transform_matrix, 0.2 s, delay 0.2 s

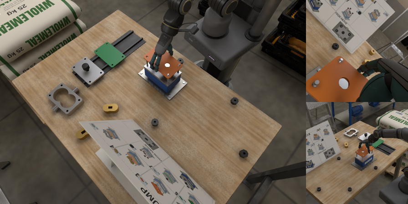R 466 80 981, -3 6 -100, 99 16 -2, 81, tips 11 -10 103, 20 87 104, 3 86 104. Base. Camera 781 448 1603, -25 -36 -90, -79 61 -2
matrix: -0.156 0.987 -0.034 0.466 0.986 0.157 0.060 0.080 0.065 -0.024 -0.998 0.981; gripper: 0.081; thumb: 0.011 -0.010 0.103; index: 0.020 0.087 0.104; middle: 0.003 0.086 0.104
base: 0.000 0.000 0.000

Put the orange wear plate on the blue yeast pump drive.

matrix: -0.156 0.987 -0.033 0.466 0.986 0.157 0.060 0.080 0.065 -0.023 -0.998 0.969; gripper: 0.070; thumb: 0.011 0.002 0.106; index: 0.019 0.080 0.106; middle: 0.003 0.080 0.105
